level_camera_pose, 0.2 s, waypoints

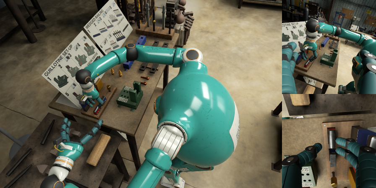R -317 885 628, 0 100 1, -93 0 38, 29, tips 0 -23 146, 12 22 147, -12 22 147. L -269 641 371, 18 7 98, 97 -20 -17, 126, tips 0 75 145, 12 -74 147, -12 -74 147. Base. Camera 982, -5 79 62, 100 7 0
R421721407500600501407500538029t500500500i500500500m500500500 L433660343518507598597480483126t500500500i500500500m500500500 B500500500

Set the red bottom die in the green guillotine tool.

R420722407500600500407500538029i500500501m500500501 L433660343519507598596480483126
